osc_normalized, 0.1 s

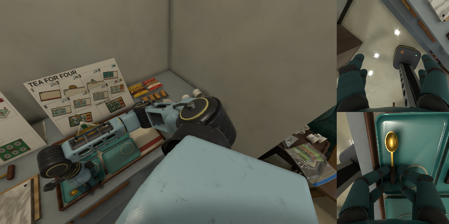R 428 -58 824, 0 0 -100, 86 -51 0, 14, tips 19 -14 131, 19 16 131, -19 14 130, -19 -14 130. L 347 332 1031, 0 0 -100, 22 -98 0, 112, tips 19 66 131, 19 -66 131, -19 -66 131, -19 66 131. Base. Head -67 49. Camera 84 -70 1399, 26 -61 -75, -92 -40 0

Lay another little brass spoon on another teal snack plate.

[-0.020, -0.037, 0.065, 0.000, 0.001, 0.028, 0.61, 0.000, -0.037, 0.006, 0.000, 0.013, -0.002, 0.000, 0.026, 0.006, 0.000, -0.037, 0.003, 0.000, 0.000, 0.000, 0.000, 0.000, 0.000, -1.00, 0.000, 0.000, 0.000, 0.000, 0.000, 0.000, 0.000, 0.000, 0.000, 0.000, 0.000, 0.000, 0.000, 0.000, 0.000, 0.000, 0.000]
